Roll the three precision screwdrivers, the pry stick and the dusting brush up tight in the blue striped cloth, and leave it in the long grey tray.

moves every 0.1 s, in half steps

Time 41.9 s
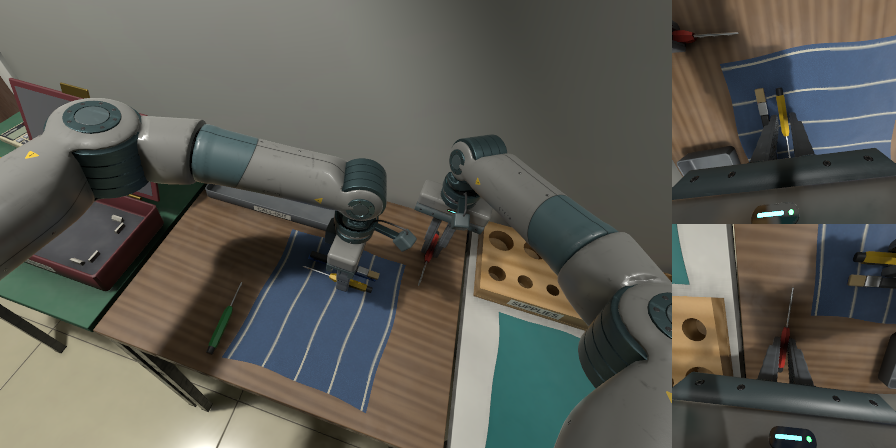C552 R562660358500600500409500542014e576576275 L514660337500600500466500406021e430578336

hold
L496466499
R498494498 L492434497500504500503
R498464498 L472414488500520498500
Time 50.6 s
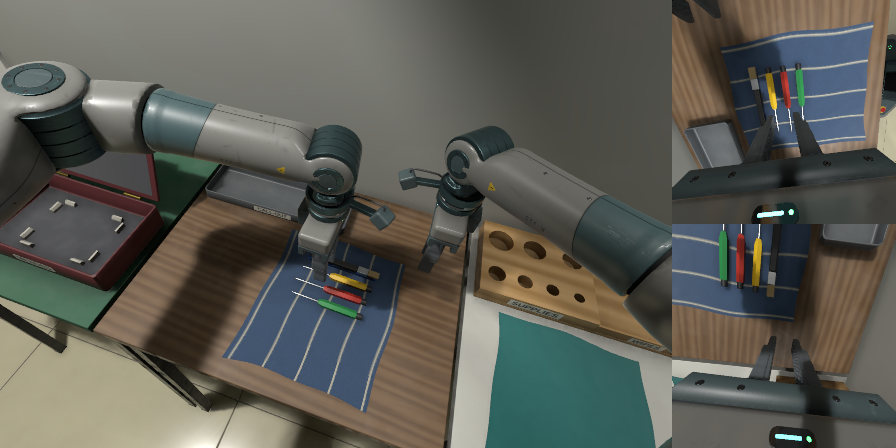C552 R553646342500600500534500594029e585564264 L501645338500600500466500406034e416570341

R494500501 L431500645
R472506512 L440524626
R444514522 L450548600
R426530531 L468564562
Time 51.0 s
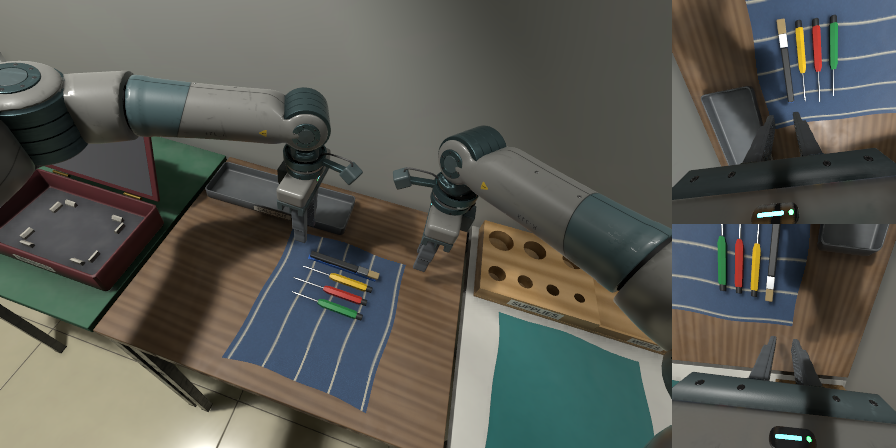C552 R550647343500600500534500594029e583565267 L492648360500600500466499406034e408572342

R426544531e451526555 L483568532502500500503
R448552522e464528539 L492562511
R472552510e476530527 L498554502
R490550500e488532514 L498538498
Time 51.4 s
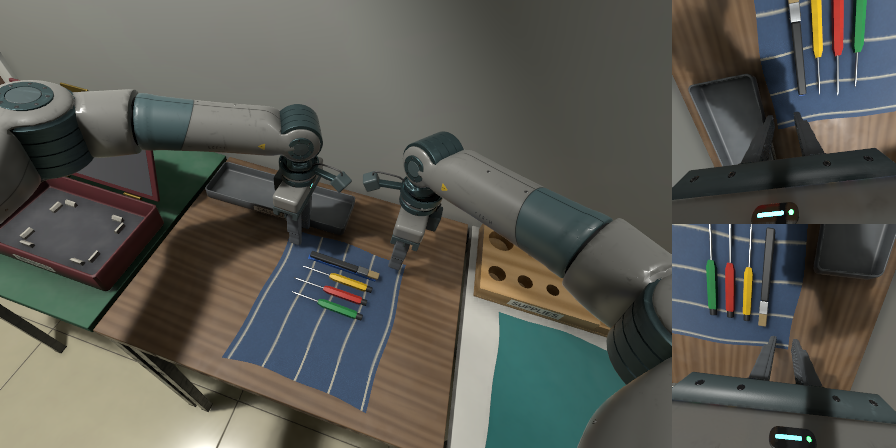C552 R540655348500600500534500594029e577569273 L489659364500600500466500406037e408578342

R496546499e493532507
R498532498e493524509
R498516500500500500497e495514503 L498504498500500500497
Re495506503
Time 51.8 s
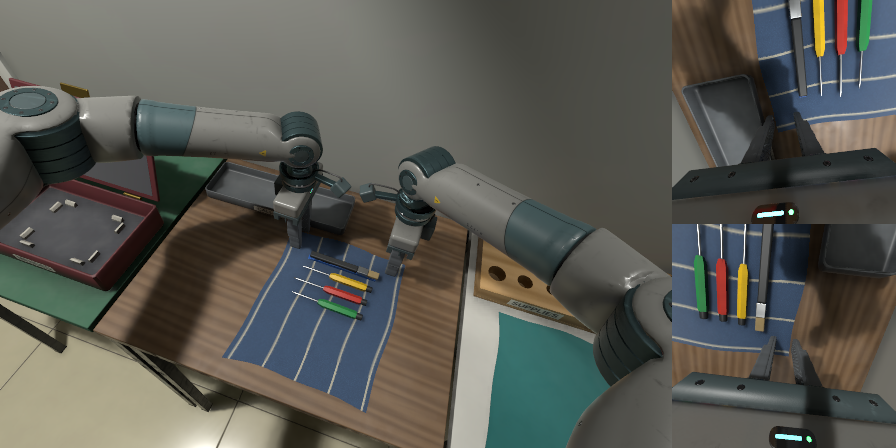C552 R540661348500600500534500594028e577572274 L490661364500600500466500406036e408579342

R498504500500500500497 L498504498500500500497
R498504498500500500497 L498504500500500498497
L500504500500500498497
R498502500502500500497 L500504500500500498497
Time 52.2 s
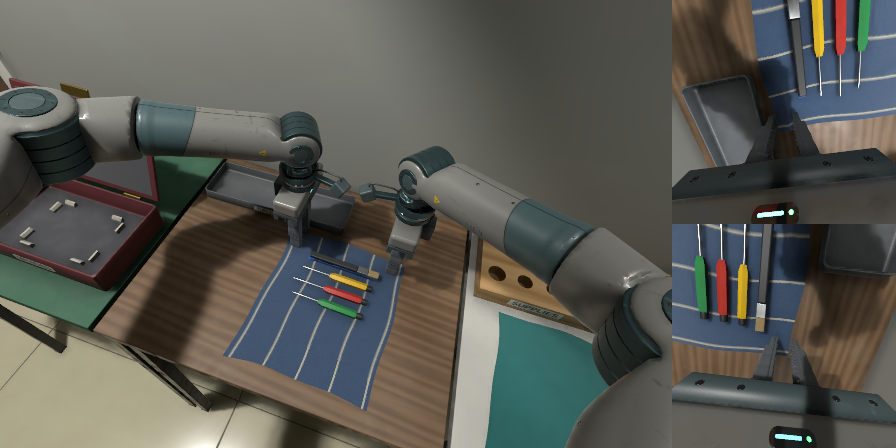C552 R540661348500600500534500594023e577572274 L490661364500600500466500406030e408579342

L498504500500500500497
R500502500500500500497 L498504500500500500497
R500504498500500500500 L498504500502500500497
R500504498500500500497 L498504500502500500497
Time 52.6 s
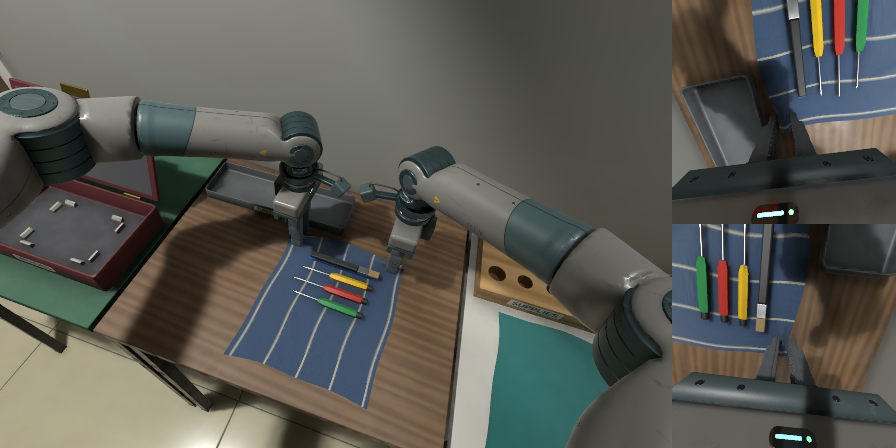C552 R540661348500600500534500594018e577572274 L490661364500600499466499406024e408579342

L498504500502500500497
R500504498500500500497 L498504500500500500497
L498504502500498500497
R500504498500500498497 L498504502500498498497
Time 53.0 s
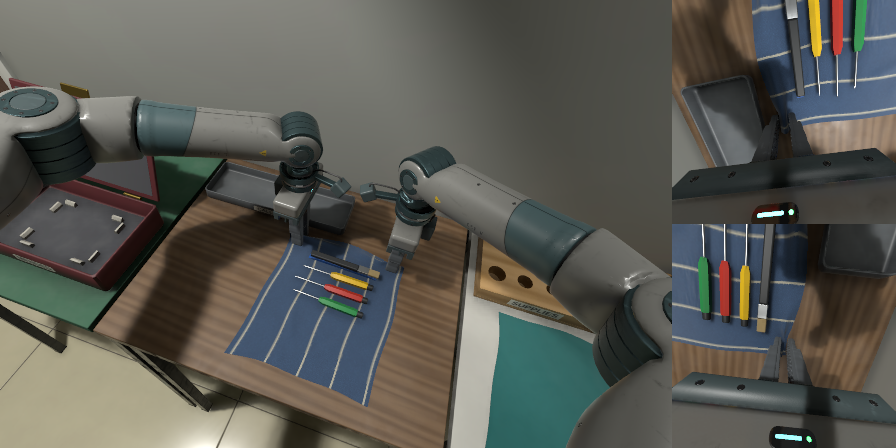C552 R540661348500600500534500594012e577572274 L490661364500600499466499406019e409579342

L498504500502500498497
R498504498500500500497 L498504500502500500497
R498504498500500500500 L498504500500500500497
R500506498 L498504500500500500497
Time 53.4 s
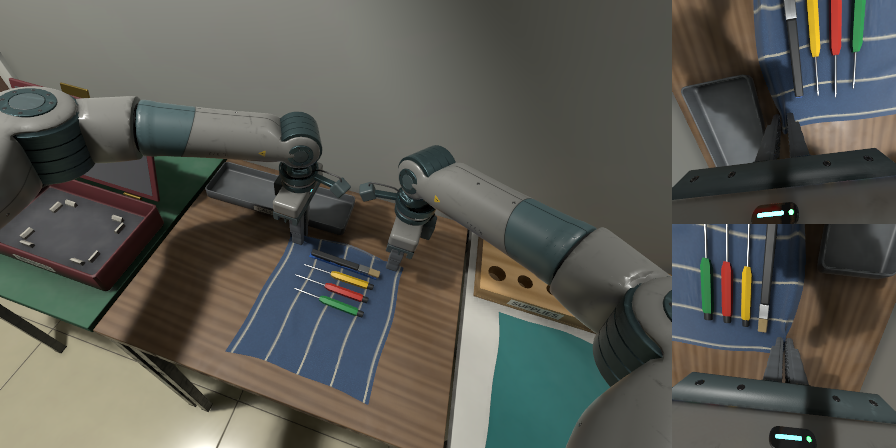C552 R540660348500600500534500594005e577572274 L490661364500600500466500406013e408579342

hold
L498504500500500500497
R500506498500500500507
L500504500500500500497
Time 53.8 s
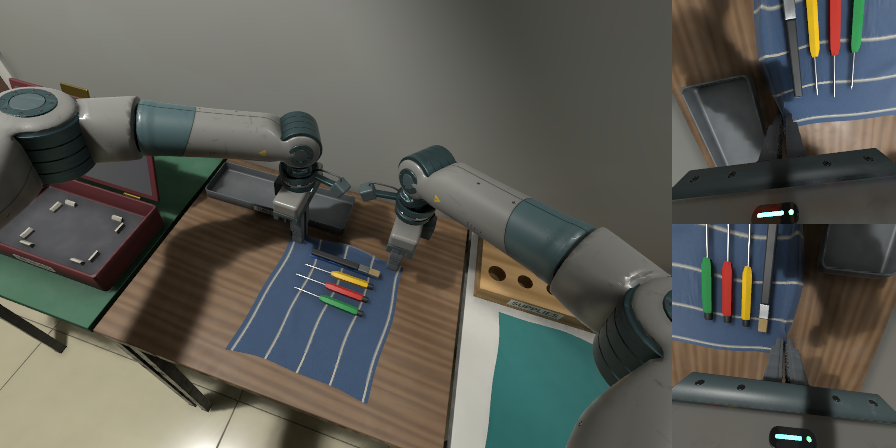C552 R540660348500600500534500594006e577572274 L490661364500600499466499406007e408579342

hold
L498504500
hold
hold
R495488481 L492488485
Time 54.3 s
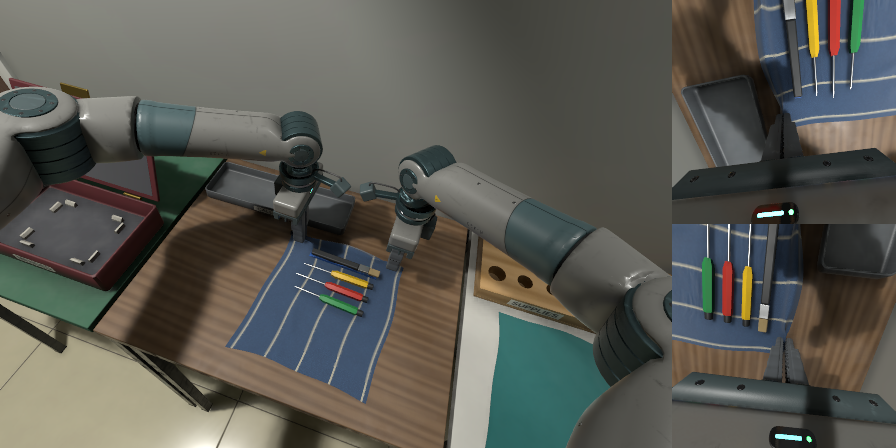C552 R540660348500600500534500594006e577572274 L490661364500600499465499406002e408579342

R489470464 L486470470
R486452449 L482454457
R483440443500500500497 L481442451
R483434443 L480440448
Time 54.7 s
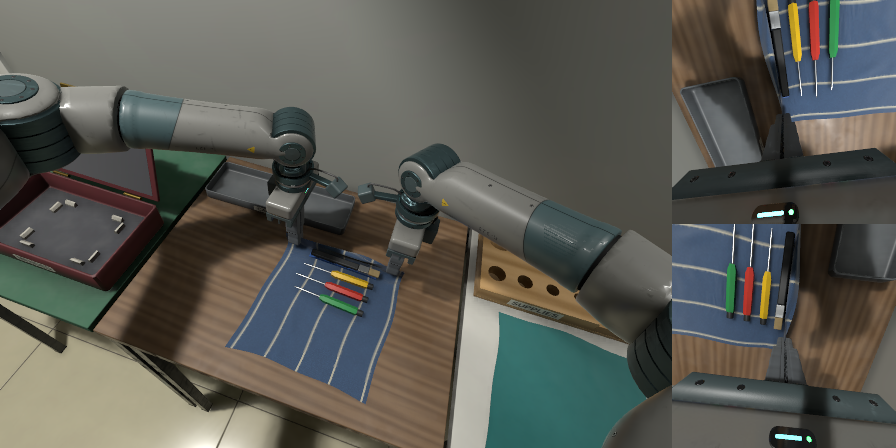C552 R538653341500600501534500594002e581568270 L487654357500600500465500406002e404576343

R483438443 L479442450
R484440445498500500507 L481444451
R485440443 L479446450
R483442439e516462472 L478450446
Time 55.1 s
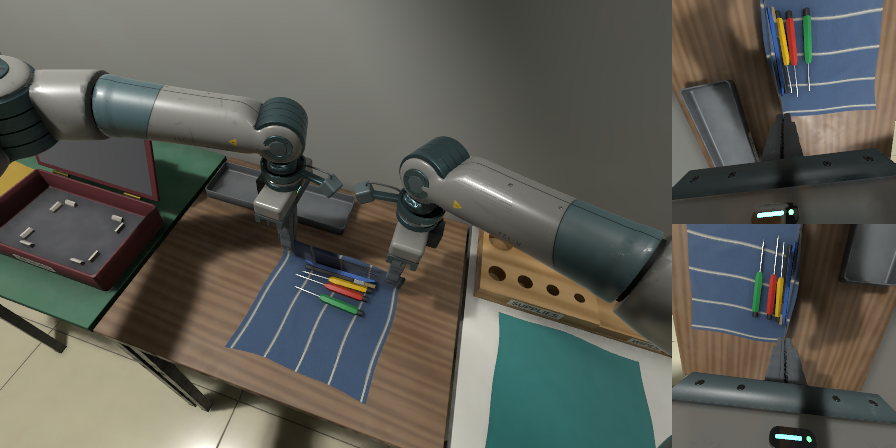C552 R535644332500600500534500594002e585562265 L485645349500600500466500406002e400570343

R480448434 L475460439
R476470421 L472478431
R471496413 L471498427
R471528413 L471524429
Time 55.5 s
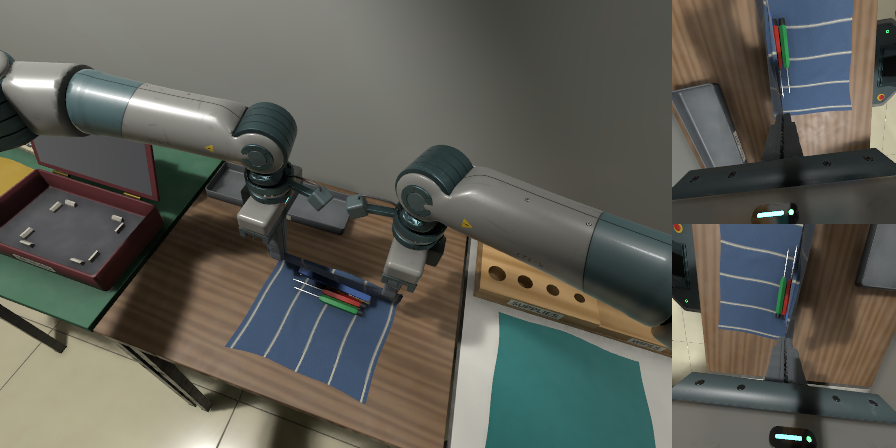C552 R531639320500600501534500594002e588558259 L481642339500600500465500406002e396568344

R474552421 L472544433
R479574440e511526492 L478564448e494532501
R488588462e503544505 L483574465
R495586483 L490576484
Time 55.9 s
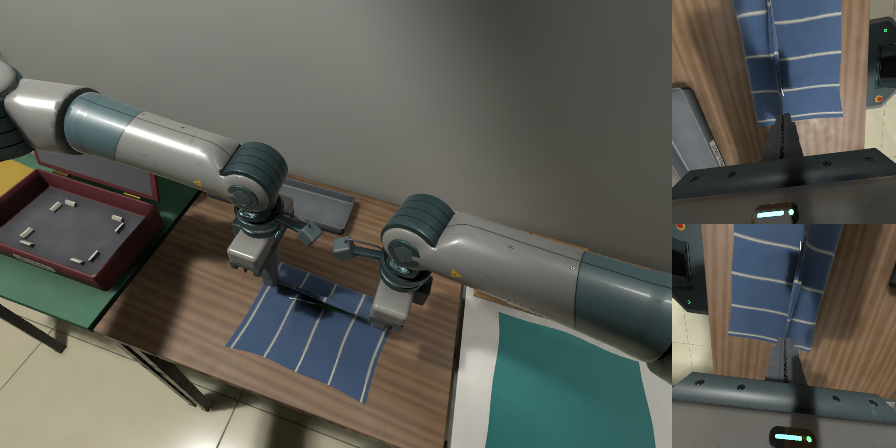C552 R528651311500600500534500594002e591562257 L478652331500600500466500406002e394572344

R501576496 L494568497
R502552502 L498548502
R502528500500500498516 L498526502502500500516
L496510501
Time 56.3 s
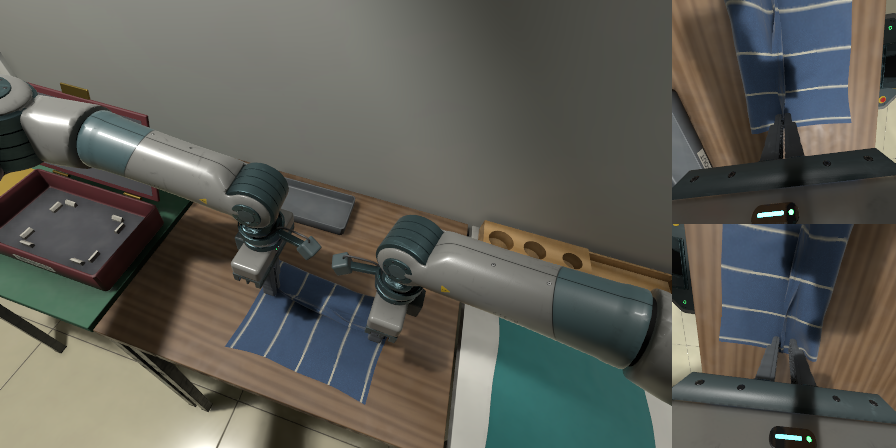C552 R528659311500600500534500594018e590568258 L478659331500600500466500406018e395577344

hold
R498500500
hold
hold
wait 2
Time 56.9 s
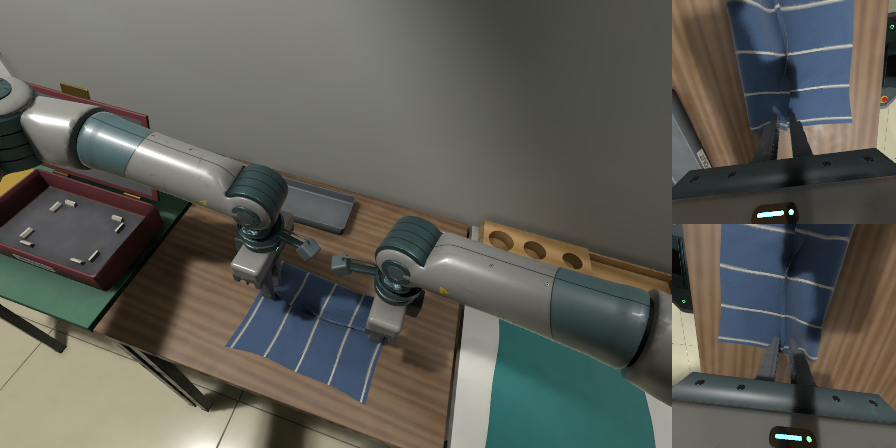C552 R528659311500600500534500594018e590568258 L478659331500600500466500406018e395577344

hold
hold
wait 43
R498464498 L499464496
R493434491500500500504 L494432489500500500504
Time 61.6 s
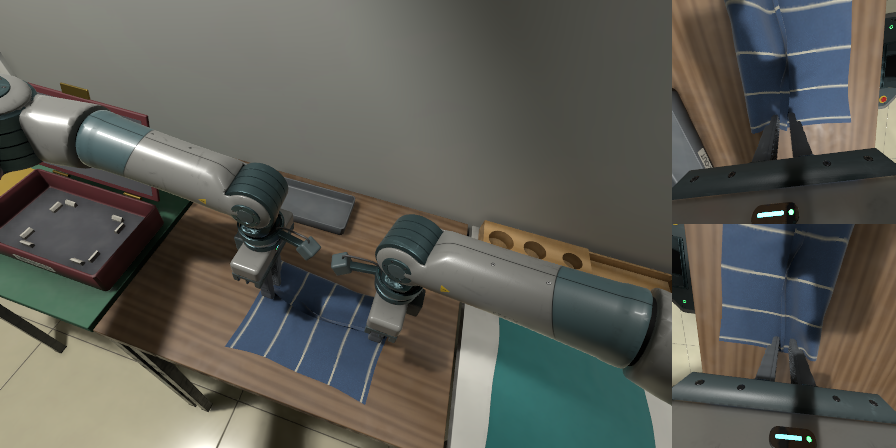C552 R528657311500600500534500594018e590568258 L478657331500600500466500406018e395576344

R480414462 L480412458
R463418427500500500504 L466420420500500500504
R447444397e509462479 L451446387
R441476382 L445478372
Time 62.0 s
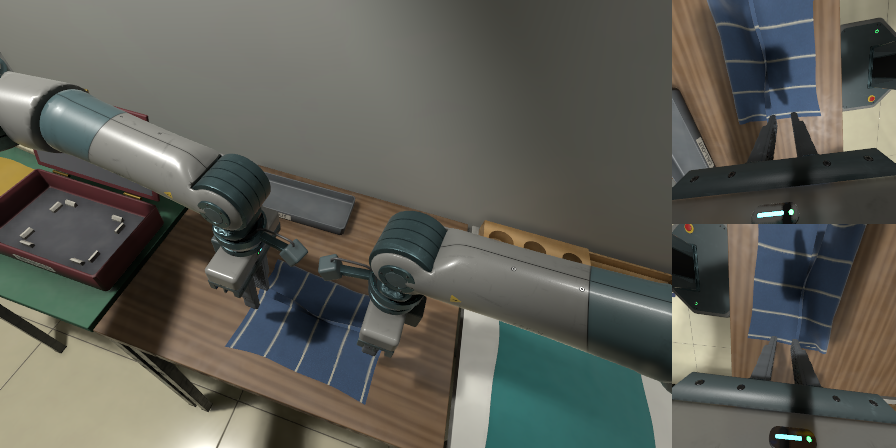C552 R522645299500600501534499594026e592561255 L472645318500600501466501406026e392569344

R448518393 L449518387
R458550417 L461550413
R473566449 L476566448
R486564476 L488568474e506544499
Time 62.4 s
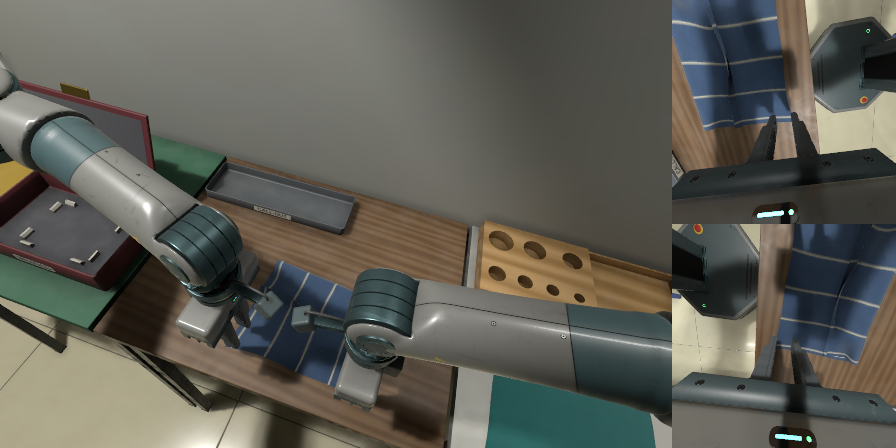C552 R516653287500600500534500594026e592564255 L467653305500600501466501406026e392573344

R493558491 L494560489
R497550495 L497552493
R498534498 L497536495
R498518498500500500497 L498520498500500500497
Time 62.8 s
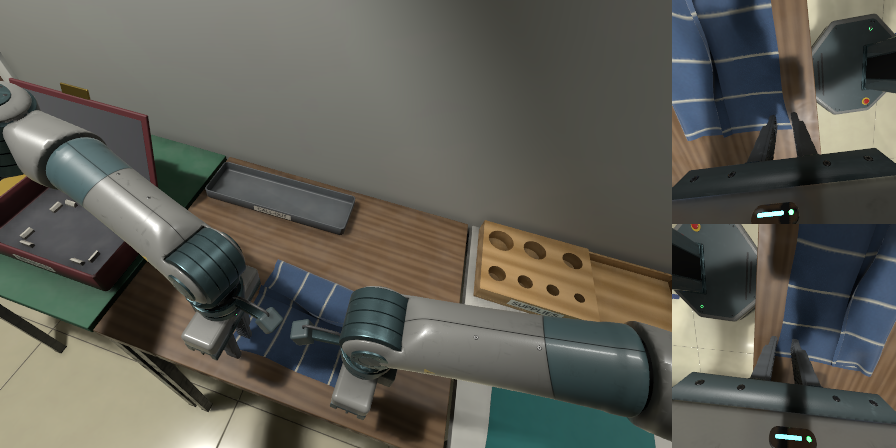C552 R516660286500600500534500594025e591569257 L466661304500600500466500406026e393579344

hold
R498500498500500500497 L498504500498500500497
L498504498498500500497
R500500498500500500497 L498504498498500500497
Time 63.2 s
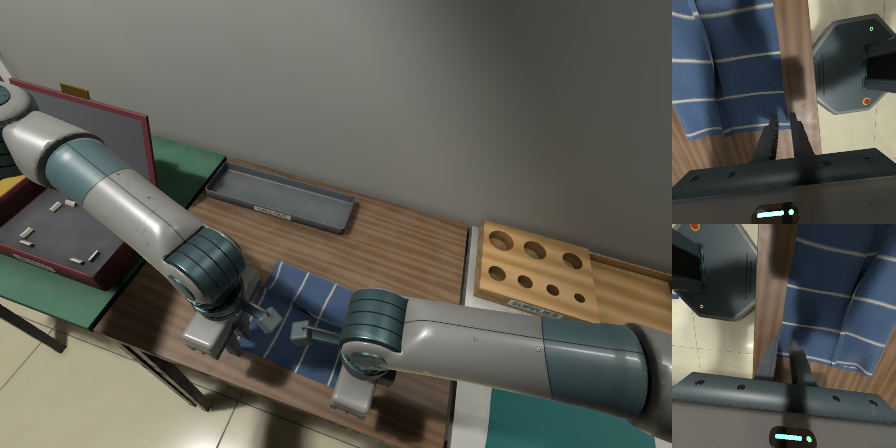C552 R516661286500600500534500594018e591570257 L466661305500600500466500406019e393579344

L498504498500500500497
R500500498500500500497 L498504498500500500497
L496504497498500500497
R498500498500500500497 L496504497498500500497
